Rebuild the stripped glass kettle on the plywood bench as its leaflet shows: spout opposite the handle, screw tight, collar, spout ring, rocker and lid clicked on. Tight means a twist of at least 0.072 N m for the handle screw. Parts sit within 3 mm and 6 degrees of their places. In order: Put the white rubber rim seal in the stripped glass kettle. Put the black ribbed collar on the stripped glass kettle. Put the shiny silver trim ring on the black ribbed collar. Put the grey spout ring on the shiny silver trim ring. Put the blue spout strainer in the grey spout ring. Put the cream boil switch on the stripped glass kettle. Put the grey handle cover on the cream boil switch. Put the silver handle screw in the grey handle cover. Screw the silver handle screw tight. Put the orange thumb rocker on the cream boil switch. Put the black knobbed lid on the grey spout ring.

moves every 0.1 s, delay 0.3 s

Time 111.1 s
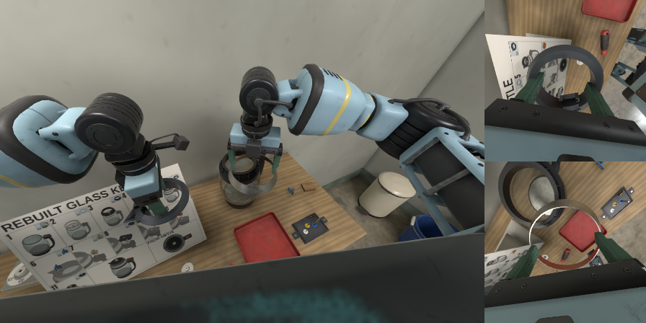C545 R506586333500600499598500479103e579546316 L452590302501600499538499408075e381550278

R490527527501504500500
R495529513
R499523505
R500514501
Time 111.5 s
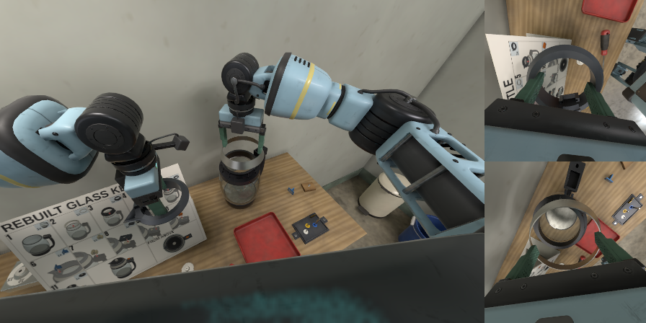C545 R500591350500600499595499469103e568547317 L452590302501600499538499408075e381550278

hold
hold
hold
hold
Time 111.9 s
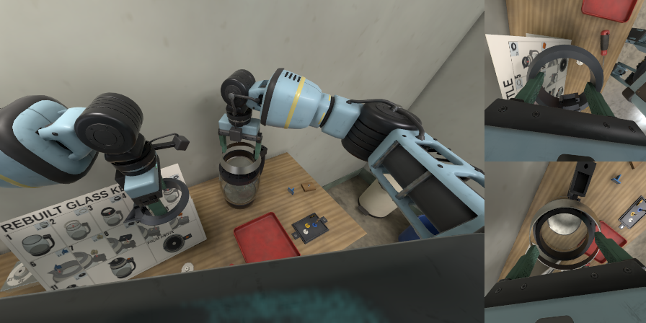C545 R499597352500600500595500469103e567550317 L452590302501600499538499408075e381550278

R500502499
R498503498
R497505498
R497505498
R498505499
R499505499
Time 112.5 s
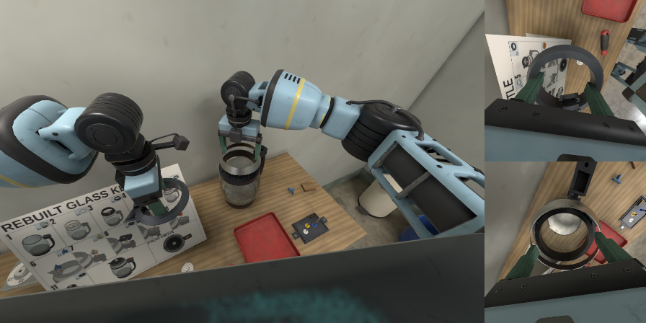C545 R499598351500600500595500469103e567550317 L452590302501600499538499408075e381550278

R500506500
R501506500
R501505500
R500505500
